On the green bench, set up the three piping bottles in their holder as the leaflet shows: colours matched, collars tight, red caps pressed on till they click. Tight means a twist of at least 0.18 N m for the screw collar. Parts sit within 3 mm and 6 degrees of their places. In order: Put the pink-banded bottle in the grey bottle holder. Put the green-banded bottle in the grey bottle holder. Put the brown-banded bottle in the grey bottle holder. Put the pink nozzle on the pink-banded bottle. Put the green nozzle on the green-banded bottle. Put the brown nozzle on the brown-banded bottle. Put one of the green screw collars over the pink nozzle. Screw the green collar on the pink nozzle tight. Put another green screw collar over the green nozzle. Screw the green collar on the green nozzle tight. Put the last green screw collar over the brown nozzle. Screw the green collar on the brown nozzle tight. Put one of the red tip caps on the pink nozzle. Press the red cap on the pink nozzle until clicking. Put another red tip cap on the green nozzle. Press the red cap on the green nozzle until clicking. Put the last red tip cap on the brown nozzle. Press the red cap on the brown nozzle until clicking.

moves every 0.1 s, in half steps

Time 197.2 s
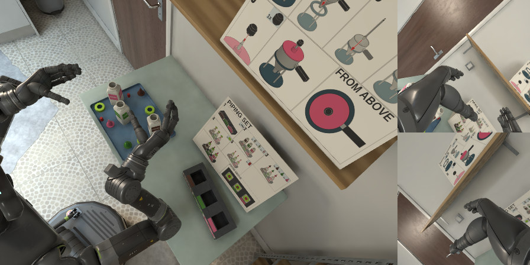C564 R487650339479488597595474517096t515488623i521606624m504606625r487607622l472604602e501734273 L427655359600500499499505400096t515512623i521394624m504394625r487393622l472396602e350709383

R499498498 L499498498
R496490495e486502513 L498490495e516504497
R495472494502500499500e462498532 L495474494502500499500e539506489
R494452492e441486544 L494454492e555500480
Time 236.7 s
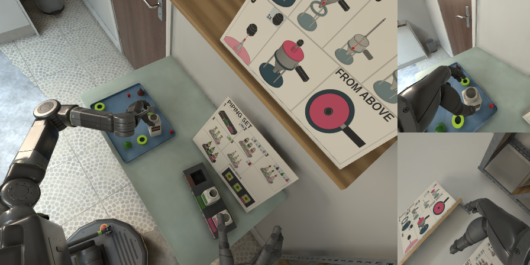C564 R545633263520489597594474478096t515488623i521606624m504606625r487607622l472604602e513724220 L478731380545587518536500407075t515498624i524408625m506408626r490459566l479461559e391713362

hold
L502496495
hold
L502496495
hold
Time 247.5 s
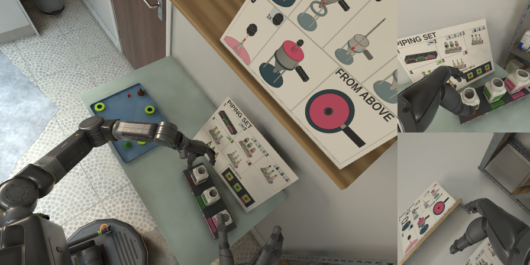C564 R545633263520489597594474478096t515488623i521606624m504606625r487607622l472604602e513724220 L533728326523586455410500456076t515499625i524408626m506408626r490460562l479461558e429720352

Lr500500502l500500502
Lr500500502
Lr500500502
Li500499500m500501499
Lt500503500i498496500m499515496
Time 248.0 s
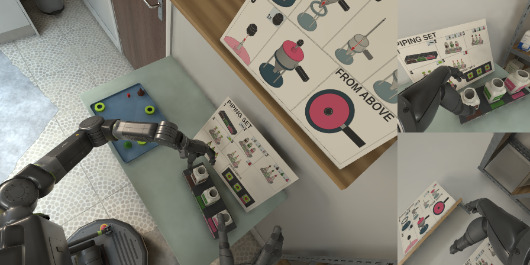C564 R545633263520489597594474478096t515488623i521606624m504606625r487607622l472604602e513724220 L534728326523586454410500456076t515499625i523407626m506409625r490460565l478461559e430720352

Lt500508500i495491500m499536482
L499498498500498500500t500511499i493489499m499541464r500500501
Lt500509498i494492498m501530455
Li498496499m500513470
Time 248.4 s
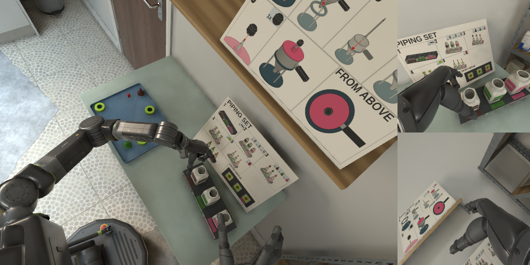C564 R545633263520489597594474478096t515488623i521606624m504606625r487607622l472604602e513724220 L534728326523586455411500455070t515510624i516395624m505455582r490460566l478461559e430720352

Li498498499m501504487
Li499500500m501501496
hold
hold
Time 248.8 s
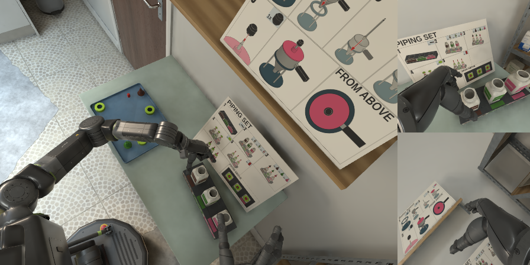C564 R545633263520489597594474478096t515488623i521606624m504606625r487607622l472604602e513724220 L534728326523586455411500455071t515512623i515395624m507457575r490460566l478461559e430720352

hold
hold
L485474505500490500500t500490502i500505502
L468454512500480500500t500484502i500511502
L440450527499470498500t500485501i500511501
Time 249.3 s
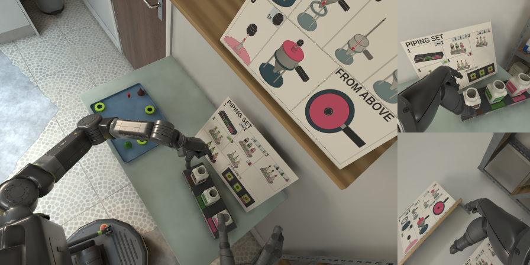C564 R545633263520489597594474478096t515488623i521606624m504606625r487607622l472604602e513724220 L530723328527586457415500448055t515500625i515403626m507457575r490460566l478461559e428718353

L417470540500464500500t500490500i500512500e427486533
L398490550500460500500t500491500i500510500
L390500554500458500500t500488500i500512500
L389508555500458500500t500489500i500511500
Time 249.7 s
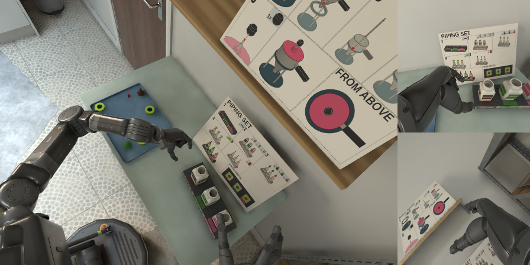C564 R545633263520489597594474478096t515488623i521606624m504606625r487607622l472604602e513724220 L511722338538586465432501427035t515487625i515418626m507457575r490460566l478461559e411716359

L388508553500458500500t500501500i500500499
L388508553498458501500t500496499i500505499m500500499r500500499
L390508552500458500500t500501500i500503500m499500500r500500501
L390508554501458502500t500497500i500505501r500500501
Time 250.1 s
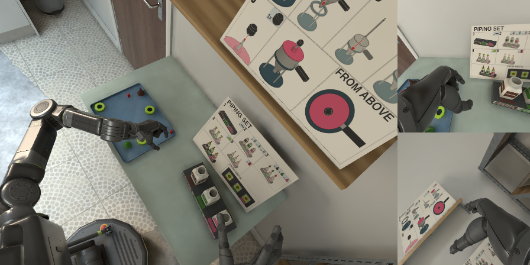C564 R545633263520489597594474478096t515488623i521606624m504606625r487607622l472604602e513724220 L490723349547585477455501411029t515484625i515423625m506457574r490460566l478461559e389712362

L390508554501456502500t500498500
L390508554498456501500t500492499i500506499m500500498r500500498l500500499
L391508551498458501500t500499500i500503500m501500500r499500500l500500501
L391508551500458500500i499500500
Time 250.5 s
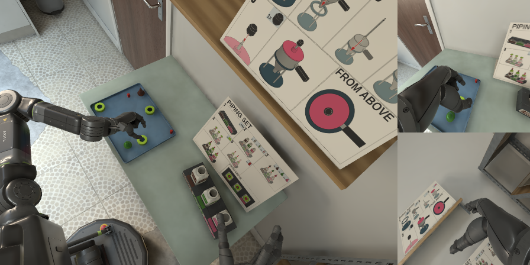C564 R545633263520489597594474478096t515488623i521606624m504606625r487607622l472604602e513724220 L469725360552585491482500402023t515480624i515426625m506457573r490460566l478461559e366697359

L391508551501458502500t500502500i500498500m500500501r500500501e404380451
L391508551500456500500
L392506553500456500500l501500500
L392508553500456500500
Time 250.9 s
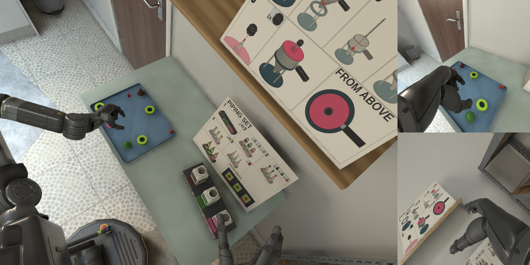C564 R545633263520489597594474478096t515488623i521606624m504606625r487607622l472604602e513724220 L448727371552585507511501401025t515481624i515425625m506457574r490460566l479461560e350675349

L392512553498458501500
L400528550498458501500
L409546546501456502500
L433574532501456502500
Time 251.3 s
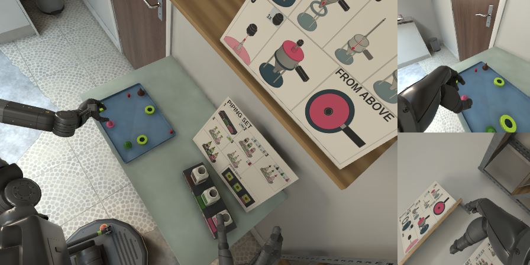C564 R544633263520489597594474478096t515488623i521606624m504606625r487607622l472604602e513724220 L429734381549585521539500408025t515481624i515425625m506457574r490460566l479461560e343666340

L457592522500458500500
L480594509500466500500
L494578501501474502500
L500546496501486502500
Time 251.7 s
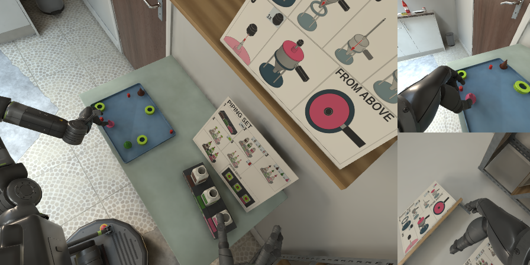C564 R545633263520489597594474478096t515488623i521606624m504606625r487607622l472604602e513724220 L425751383543585530558500418025t515481624i515425625m506457574r490460566l479461560e349674348

hold
hold
L501496497500500500500
hold
hold
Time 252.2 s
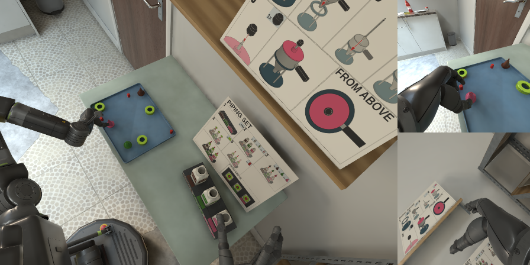C564 R544633263520489597594474478096t515488623i521606624m504606625r487607622l472604602e513724220 L425752383543585531559500419025t515481624i515425625m506457574r490460566l479461560e350677349

hold
L502498499
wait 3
L507522501
L514548507
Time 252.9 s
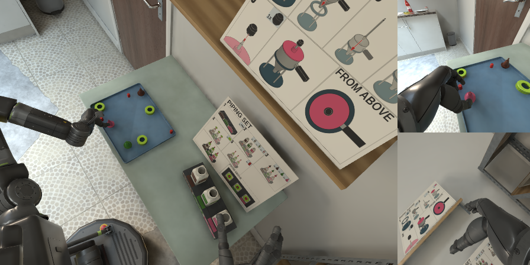C564 R544633263520489597594474478096t515488623i521606624m504606625r487607622l472604602e513724220 L426754384543585531559500419025t515481624i515425625m506457574r490460566l479461560e351678350

L517562508
L515552509
L509532505
hold
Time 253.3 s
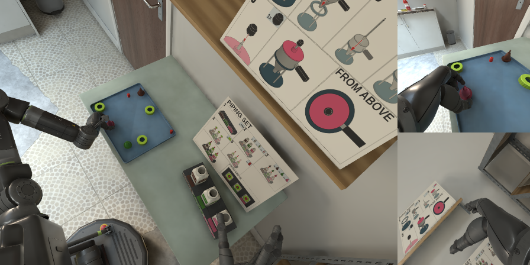C564 R545633263520489597594474478096t515488623i521606624m504606625r487607622l472604602e513724220 L428764385543585531559500419025t515481624i515425625m506457574r490460566l479461560e355685354

L501500497
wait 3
Lt500498500i500502500
Lt500495500i500504500
Li500504500
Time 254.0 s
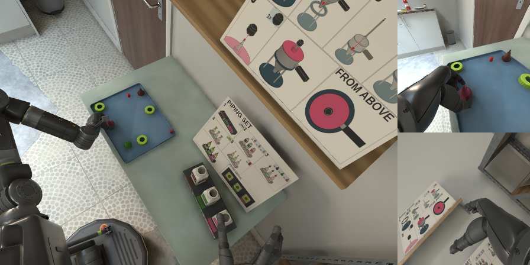C564 R545633263520489597594474478096t515488623i521606624m504606625r487607622l472604602e513724220 L428764385543585531559500419023t515479624i515426625m506457574r490460566l479461560e356686354

Lt500496500i500504500
Lt500496500i500504500
Li500504500
Lt500496500i500504500
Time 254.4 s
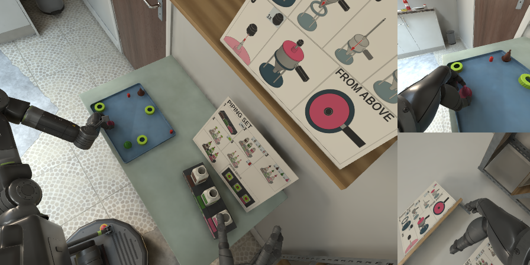C564 R545633263520489597594474478096t515488623i521606624m504606625r487607622l472604602e513724220 L428764385543585531559500419015t515474624i516431625m506457574r490460566l479461560e356686354

Lt500496500i500504500
Lt500496500i500504500
Lt500496500i500504500
Lt500496500i500504500
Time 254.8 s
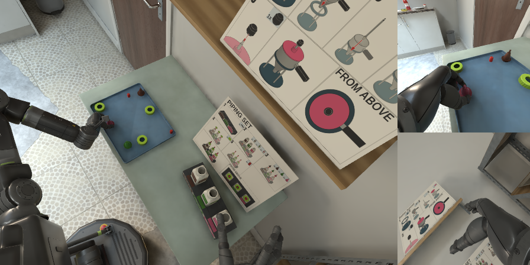C564 R545633263520489597594474478096t515488623i521606624m504606625r487607622l472604602e513724220 L428764385543585531559500419009t515470624i516435626m506457574r490460566l479461560e356686354

Lt500499499i500502499
Lt500495498i500506498m500500498r500500498l500500498
Lm500500497r500500497
L499494498t500494499m500500497r500500497l500500497
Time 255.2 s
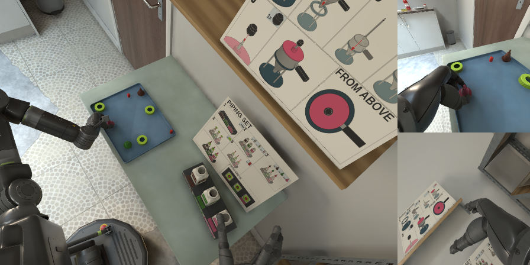C564 R545633263520489597594474478096t515488623i521606624m504606625r487607622l472604602e513724220 L428764385543585531559500419008t515470624i515436625m506457572r490460565l479461558e356686354

L501468497500504500500m500500497r500500497
L506440495501510502500m500500497r500500497l500500498
L524422480501522502500i501506499m500500497r500500497l500500498
L544420461502532504500
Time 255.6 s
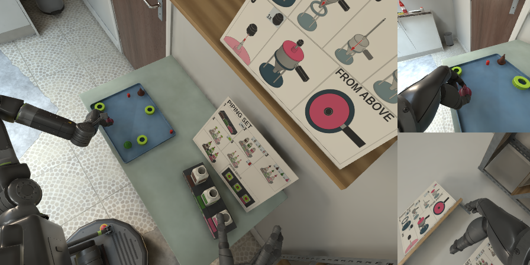C564 R545633263520489597594474478096t515488623i521606624m504606625r487607622l472604602e513724220 L430755384544585528553501415008t515470624i515437625m506456569r490460561l479460556e353681352

L565434444502538504500t501494499m500500497r500499498l501499498
L580450433502542504500
L591466428502542504500t501492498i501507498m500500497r500499498l500499498
L592470426503542503500m500499498
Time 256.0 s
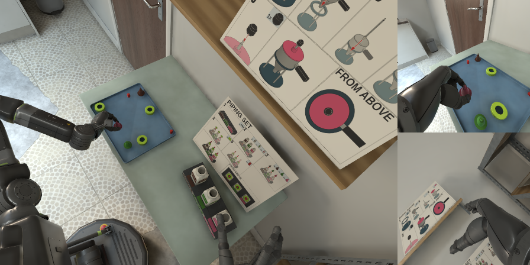C564 R544633263520489597594474478096t515488623i521606624m504606625r487607622l472604602e513724220 L444745372548586517529503404008t515470624i515437625m506456566r490459559l479459553e355684353

L592472426503542503500t501491498i501508498m500499498r499499498l500499498
L592472426502542504500t501490497i501509497
L591474424502542504500t501489497m500499499r500499498
L591474424502542504500i501510497r500499499l500500499
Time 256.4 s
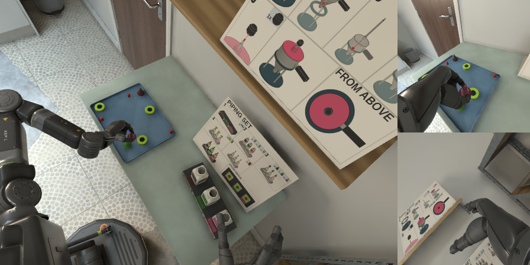C564 R545633263520489597594474478096t515488623i521606624m504606625r487607622l472604602e513724220 L462740358548587504501504400008t515469624i515437625m506455564r490458557l478458552e366698359

L591474424503540503500m500500499r500499499e590564521
L592472426501540502500e598558513
L593472423502542504500e603550509
L592474426502542504500
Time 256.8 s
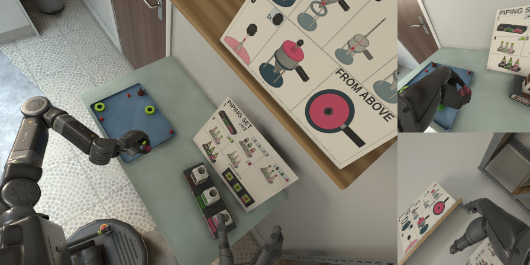C564 R545633263520489597594474478096t515488623i521606624m504606625r487607622l472604602e513724220 L480735343546589493474505404008t515469624i515437625m506455563r490457556l478458551e385710362

L593472423503542503500
L591472424501542502500
L591472424502542504500
L589474425502540504500e600504483
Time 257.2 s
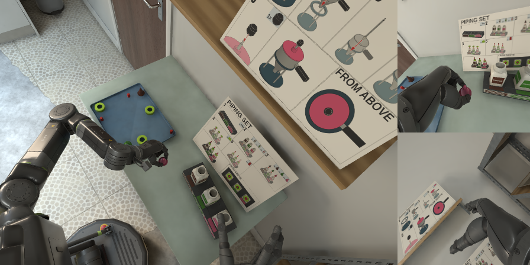C564 R545633263520489597594474478096t515488623i521606624m504606625r487607622l472604602e513724220 L498731329539590481448505415008t515469624i515437625m506455563r490457556l478458551e406716361

L593472423503540501500
L591472424503540501500
L590472422502542504500
L591472424502542504500
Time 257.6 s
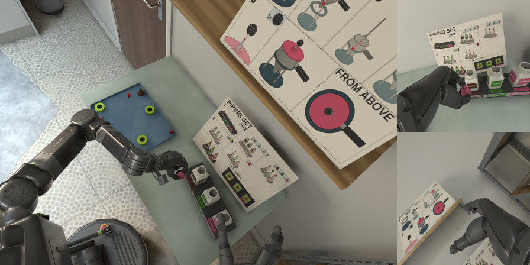C564 R545633263520489597594474478096t515488623i521606624m504606625r487607622l472604602e513724220 L515726314531591473427505432008t515469624i515437625m506455563r490457556l478458551e426715356

L593472423501542502500
L591472424501540502500e587476454
L591472424501540502500
L592472426503540503500
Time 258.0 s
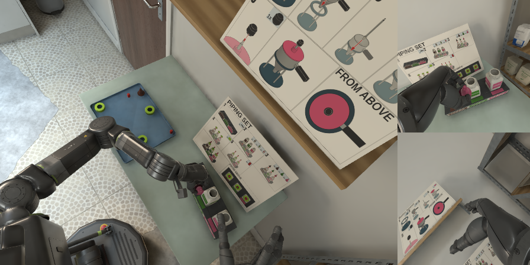C564 R545633263520489597594474478096t515488623i521606624m504606625r487607622l472604602e513724220 L533721299520592467411503455008t515469624i515437625m506455563r490457556l478458551e443711347

L593476423503540503500
L591478424501540502500
L586492428501538502500
L577510437501536502500
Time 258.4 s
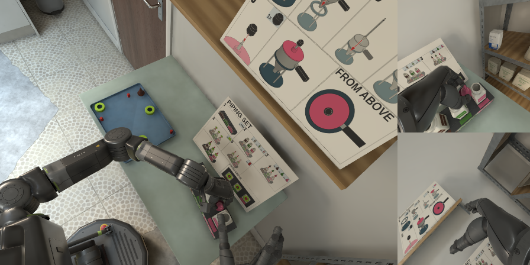C564 R545633263520489597594474478096t515488623i521606624m504606625r487607622l472604602e513724220 L551717285508593464402501481008t515469624i515437625m506455563r490457556l478458551e459705333

L553536456501528502500
L530550478500522500500
L511540495
hold
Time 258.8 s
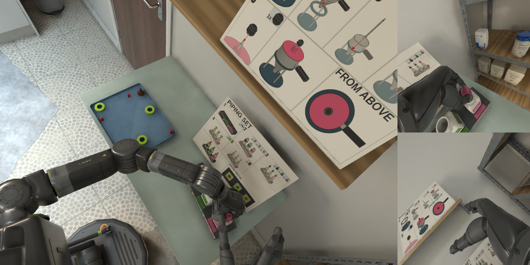C564 R545633263520489597594474478096t515488623i521606624m504606625r487607622l472604602e513724220 L558725279501594465400500497008t515469624i515437625m506455563r490457556l478458551e465707324

L498500501499500498500
hold
hold
hold
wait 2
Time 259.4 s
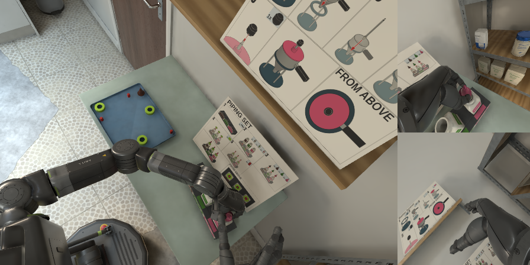C564 R545633263520489597594474478096t515488623i521606624m504606625r487607622l472604602e513724220 L558725279501593464400500497008t515469624i515437625m506455563r490457556l478458551e465707324

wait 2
L495506498497500503500
L491514495496498506500
L491516495
L494512496499500503500
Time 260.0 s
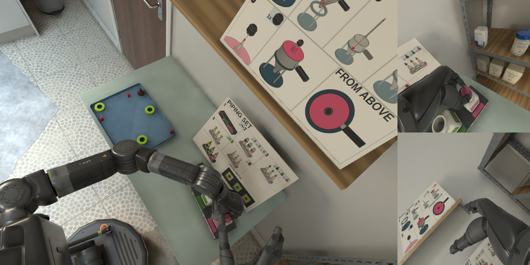C564 R545633263520489597594474478096t515488623i521606624m504606625r487607622l472604602e513724220 L557728278499593463400497497008t515469624i515437625m506455563r490457556l478458551e464708324

L497506497498500501500
L498504496494500501500
L498502501487500499500
L498504505479500498500
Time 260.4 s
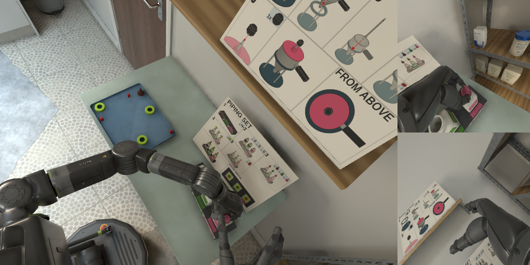C564 R545633263520489597594474478096t515488623i521606624m504606625r487607622l472604602e513724220 L557729277498591459400497497008t515469624i515437625m506455563r490457556l478458551e464710324

L499508512476500500500
L499508512475500498500e488522512
L497506508482500499500
hold
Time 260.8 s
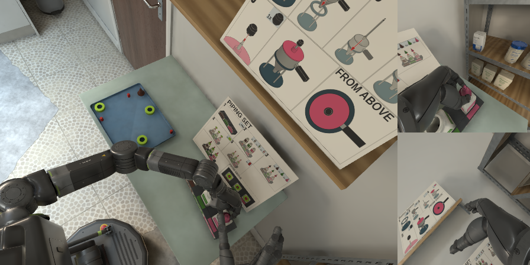C564 R545633263520489597594474478096t515488623i521606624m504606625r487607622l472604602e513724220 L558730279499584446400497497008t515469624i515437625m506455563r490457556l478458551e462714326

hold
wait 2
Lt501494499i501505499
Lt500499500i500501500
Lt500501500i500499500
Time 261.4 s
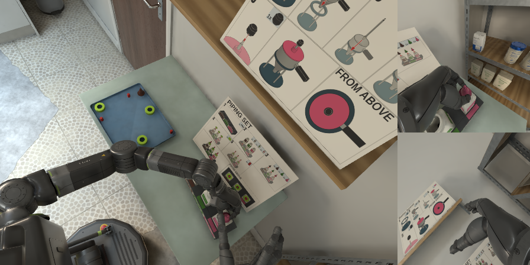C564 R545633263520489597594474478096t515488623i521606624m504606625r487607622l472604602e513724220 L557730279499584445400497497009t515470625i515437625m506455563r490457556l478458551e461714327

L497494499t500502500i500498500
L498472505t500502500i500497500
L495448513t500503500i500497500
L477446528502494499500t500508500i499491500m500501504r500500503l500501503
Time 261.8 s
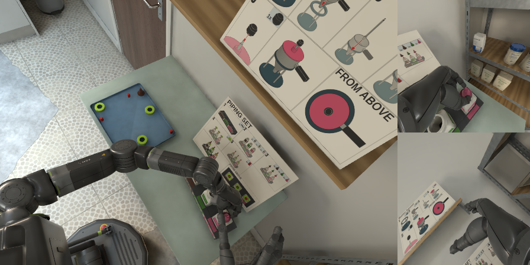C564 R545633263520489597594474478096t515488623i521606624m504606625r487607622l472604602e513724220 L557726280499584445400497497013t515473625i515434625m506455563r490457556l478458551e462712327

L455464540502486499500t500509500m500501506r500501504
L431490555500478500500i500493500m500500506r500502507l501502506
L415506565500472500500m500500506
L406518569500470500500m500500505r500499503l500500503
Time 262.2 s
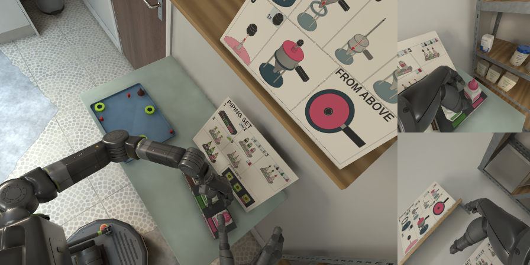C564 R545633263520489597594474478096t515488623i521606624m504606625r487607622l472604602e513724220 L547723290507584446401498484025t514481625i515425625m506456570r490459563l479461557e452715338

L401522569501468502500m500501504r500500502l500500502
L401524567501468502500r500500502l500500502
L401524567501468502500m500500501r500501502e395516558
L401522569503470501500
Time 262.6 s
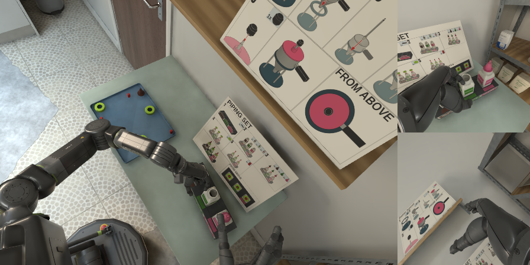C564 R545633263520489597594474478096t515488623i521606624m504606625r487607622l472604602e513724220 L528728303518584449407498463026t514481625i515425625m506457574r490459565l478461559e432720351

L401522569503470501500
L403524568501468502500
L403524568500468500500
L403524568500468500500
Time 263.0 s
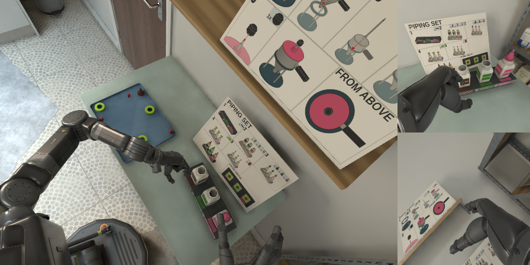C564 R545633263520489597594474478096t515488623i521606624m504606625r487607622l472604602e513724220 L510732317528585455417498444026t514481625i515425625m506457574r490459566l478461559e410721358

L402522566501468502500
L402522566501468502500
L402524566503468501500e372442507
L404524565503468501500
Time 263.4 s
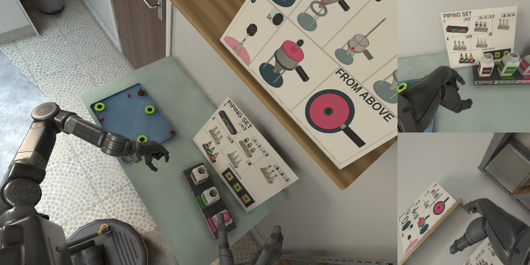C564 R545633263520489597594474478096t515488623i521606624m504606625r487607622l472604602e513724220 L491737330538585463431499427026t515481625i515425625m506457574r490459566l478461559e385714361

L404522565503468501500
L404522565500468500500
L404522565500470500500
L406522564501470502500
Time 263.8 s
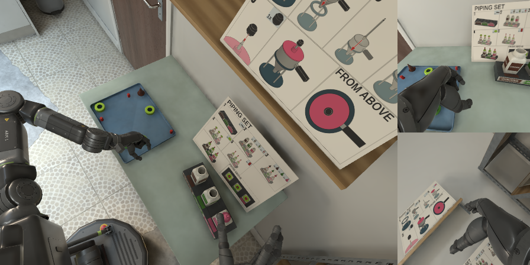C564 R545633263520489597594474478096t515488623i521606624m504606625r487607622l472604602e513724220 L473742343545585472448499414026t515481625i515425625m506457574r490459566l478461559e363694358

L404524565501468502500
L406524564503468501500
L412528562502468499500
L427532548500474500500
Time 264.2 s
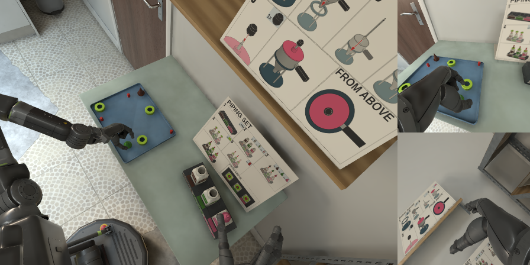C564 R545633263520489597594474478096t515488623i521606624m504606625r487607622l472604602e513724220 L455747356549585483467500406026t515481625i515425625m506457574r490459566l478461559e352674350

L449532534500482500500
L473522519501490502500
L490508507
hold
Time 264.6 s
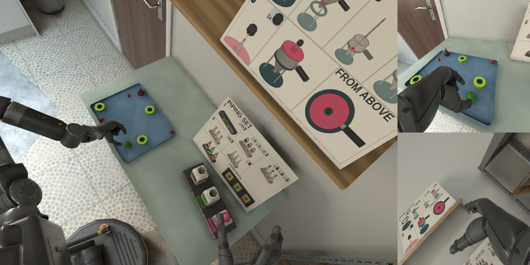C564 R544633263520489597594474478096t515488623i521606624m504606625r487607622l472604602e513724220 L448752361550585487475500403026t515481625i515425625m506456574r490459566l478461559e350672348

hold
hold
L509524496
L517550494
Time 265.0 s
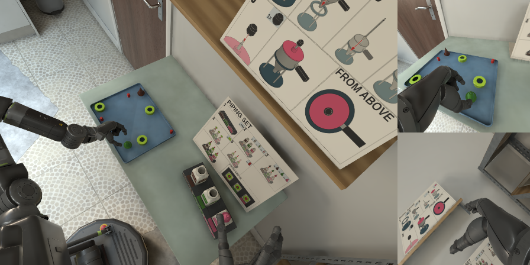C564 R544633263520489597594474478096t515488623i521606624m504606625r487607622l472604602e513724220 L449755361550586487475500403026t515481625i515425625m506456574r490459566l478461559e351673348

L521562493
L518552496
L511532495
L505514496
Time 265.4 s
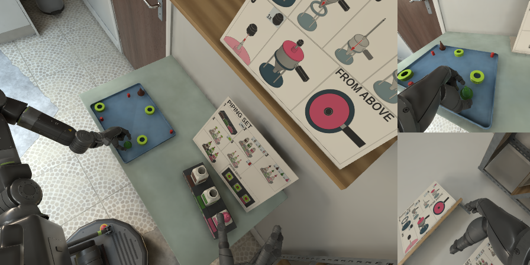C564 R545633263520489597594474478096t515488623i521606624m504606625r487607622l472604602e513724220 L452764361550586487475500403026t515481625i515425625m506456574r490459566l478461559e355683353

hold
hold
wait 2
Lt501494500i500504500
hold
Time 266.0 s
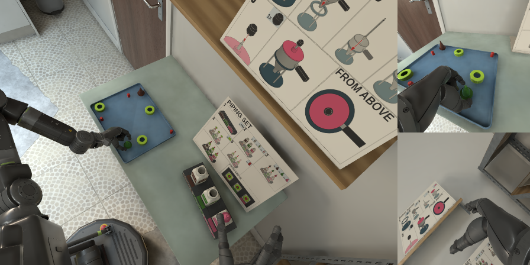C564 R545633263520489597594474478096t515488623i521606624m504606625r487607622l472604602e513724220 L452764361550586487475500403022t515479625i515427625m506457574r490459566l478461559e355683353

Lt500494500i500504500
Lt500495500i500504500
Lt500495500i500504500
Lt500495500i500504500
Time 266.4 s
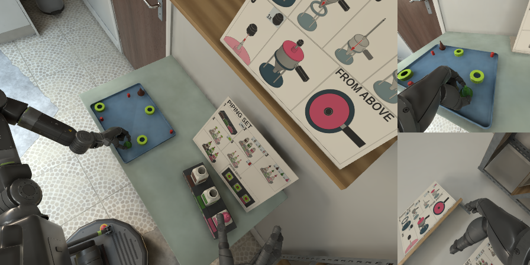C564 R545633263520489597594474478096t515488623i521606624m504606625r487607622l472604602e513724220 L452764361550586487475500403013t515472625i515431625m506457574r490459566l478461559e355683353

Lt500495500i500504500
Lt500495500i500504500
Lt500495500i500504500
Lt500498499i500502499
